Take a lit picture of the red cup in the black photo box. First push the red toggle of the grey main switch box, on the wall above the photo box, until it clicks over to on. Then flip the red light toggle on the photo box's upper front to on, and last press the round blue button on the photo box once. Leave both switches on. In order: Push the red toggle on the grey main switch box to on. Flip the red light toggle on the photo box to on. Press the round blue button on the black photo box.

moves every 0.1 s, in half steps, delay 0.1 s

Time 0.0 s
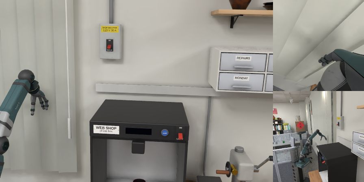C513 R368620642500600500526500597096t515488623i521606624m504606625e349635556

hold
Rt507504501i500503499m500501500
Rt537527501i501509496m500509499
Rt557557487i503525486m500522495
Rt549581466i505530479m500538483
Rt509586453i504527478m500535479
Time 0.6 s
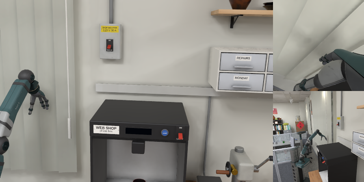C513 R368620642500600500526500597088t553513623i522616620m504617624e349635556

Rt485560464
Rt480531481i501505495
Rt491510494i499500500m500501499
Rt496495505i493477517m500480514
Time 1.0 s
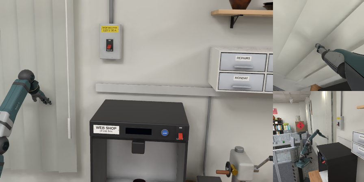C513 R368620642500600500526500597031t563599577i526639602m504650605e349634556

Rt492479512i490443525m500426516
Rt482465511i494423518m502400482
Rt470457500i498441504m503424453
Rt473465494i500470497m503469456
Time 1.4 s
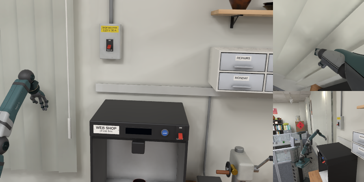C513 R368620642500600500526500597000t550582588i516582629m503574619e349635556

Rt481477493i500490498
Rt490489497i500496499m500499494
Rt496498498i500497499
R500498500t498498499i500498499e500498500
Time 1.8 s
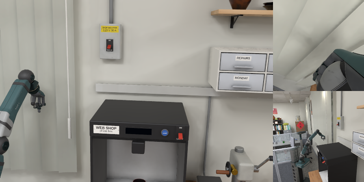C513 R368620642500600500526500597000t523546582i517551626m506544575e349634556

R500490500i500498499e500490500
R500480500e500480500
R500470500i500502501e500468498
R500460500i500502501e500462502
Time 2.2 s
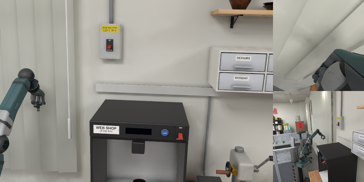C513 R368617642500600500526500597000t522544581i518546624m506544574e349632556

R500452500e503464514
R502446500e511480538
R502450500e510478535
R500458502e503466512
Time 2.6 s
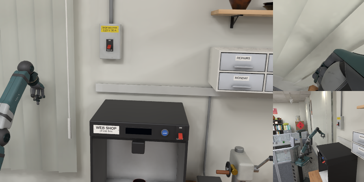C513 R368607642500600500526500597000t521544581i518548625m506544574e350626561

R500458498e500458498
R500456498e500458498
R500458502e500458500
R500458502e500458502
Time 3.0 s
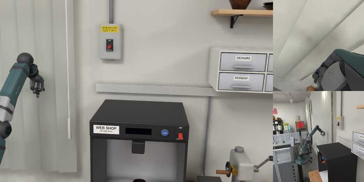C513 R368598642500600500526500597000t521544581i518548625m506544574e351617562

R500456500e500458502
R500454498e500458500
R500456500e500458500
R500456500e500458500
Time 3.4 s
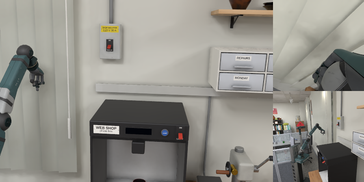C513 R368588642500600500526500597000t521544581i518548625m506544574e351608562

R500458500e499454494
R500458500e498454492
R500456500e500456498
R502458500e499454496
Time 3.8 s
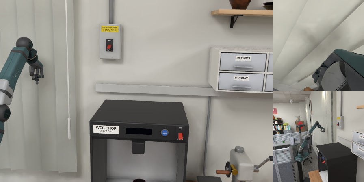C513 R368579642500600500526500597000t521544581i518548625m506544574e351598562

R502460500e498454492
R500458500e500460502
R500458500e500458498
R500462502e496448482
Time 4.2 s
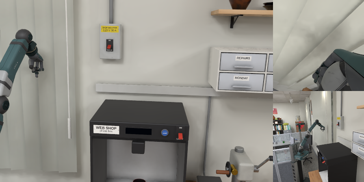C513 R368569642500600500526500597000t521544581i518548625m506544574e351589561

R500468500e489436462
R500478498e493454469
R500488498e497482488
hold
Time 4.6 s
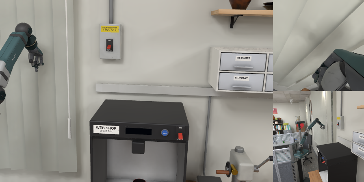C513 R368563642500600500526500597000t521544581i518548625m506544574e349577556

hold
hold
R502496493500502500500
R515490478500508502500
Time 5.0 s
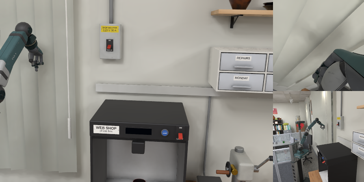C513 R368562642500600500526500597000t521544581i518548625m506544574e349577556

R530478460501516504500
R542466436504524507500
R554464425506532509500
R556466425506534509500
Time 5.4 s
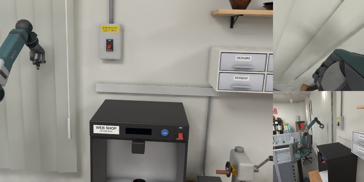C513 R373558634497600502537500593000t521544581i518548625m506544574e350575551

R556470433508534508500
R557476445508536508500
R557480454511536510500
R560486465512534507500
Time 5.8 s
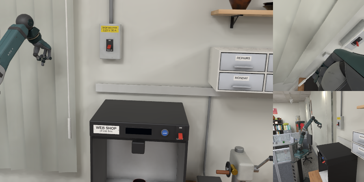C513 R385551620491599510560498580000t521544581i518548625m506544574e351572542

R562490475514534507500
R565494487516534506500
R569498496516532506500
R573504505518532506500
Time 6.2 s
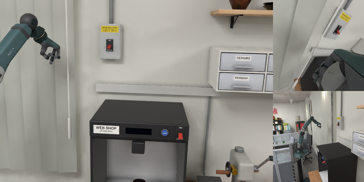C513 R397549616488597523579495561000t521544581i518548625m506544574e351571537

R575508513520532507500
R578510518522530505500
R582512526526528504500
R584514533528528504500
